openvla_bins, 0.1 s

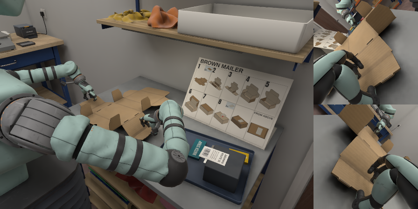R -40 117 937, -11 77 62, -67 -52 53, 27, tips 13 13 90, 13 68 92, 5 37 62. L -363 -18 1162, 16 88 44, -84 -11 52, 28, tips 13 -12 90, 13 -69 91, 5 -37 63. Base. Camera 1415, -1 -85 -52

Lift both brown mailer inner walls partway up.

130 127 125 128 128 128 89 128 127 128 128 128 128 128 128 128 126 125 128 128 128 128 89 128 129 129 128 128 128 128 128 128 128 128 128
